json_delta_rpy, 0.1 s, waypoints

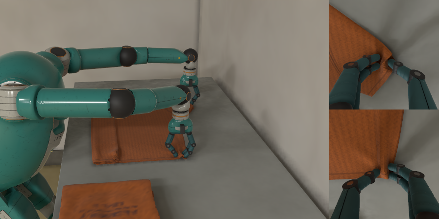R 596 -31 17, 2 1 -100, 99 17 2, 17, tips 0 -18 145, 12 16 146, -12 18 146. L 640 490 18, -1 1 -100, 99 17 -1, 16, tips 0 17 145, 12 -17 146, -12 -17 146. Base. Camera 564 -1425 763, -2 93 -38, 100 2 1

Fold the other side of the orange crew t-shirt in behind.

{"right": {"position": {"x": -5.6, "y": -1.2, "z": -2.2}, "rotation": {"roll": -0.1, "pitch": 0.2, "yaw": 0.0}, "grip": 0.06, "thumb": {"thumb_x": 0.0, "thumb_y": 5.8, "thumb_z": 0.3}, "index": {"index_x": 0.0, "index_y": -6.9, "index_z": 0.4}, "middle": {"middle_x": 0.0, "middle_y": -5.9, "middle_z": 0.4}}, "left": {"position": {"x": -5.2, "y": -0.6, "z": -3.0}, "rotation": {"roll": 0.0, "pitch": 0.2, "yaw": 0.0}, "grip": 0.04, "thumb": {"thumb_x": 0.0, "thumb_y": -6.5, "thumb_z": 0.5}, "index": {"index_x": 0.0, "index_y": 6.4, "index_z": 0.5}, "middle": {"middle_x": 0.0, "middle_y": 6.3, "middle_z": 0.5}}, "base": {"forward": 0.1, "left": -0.1, "turn_left": 0.0}}
